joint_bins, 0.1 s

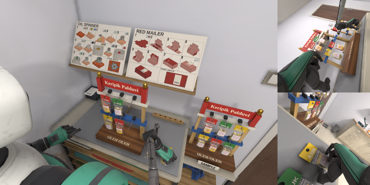R joints 26 19 -33 70 -6 -97 110, 481 -296 9, 1 0 -100, 3 -100 0, 32, tips 16 15 108, 16 80 109, 6 43 75, -10 40 66, -21 39 60. L joints -47 20 8 125 -50 24 35, 341 209 163, 84 -8 -54, -35 67 -66, 39, tips 15 -9 115, 15 -84 116, 6 -43 74, -10 -40 66, -21 -39 59. Torso joints 420. Base. Camera -19 -302 841, 76 29 -59, 37 -93 3

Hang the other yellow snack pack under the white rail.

128 128 128 128 128 128 128 45 128 128 128 128 128 128 128 128 128 128 128 127 128 128 127 128 128 128 128 128 128 128 106 128 128 128 128 128 128 128 128 128 128 128 128 128 128 128 128 128 128 128
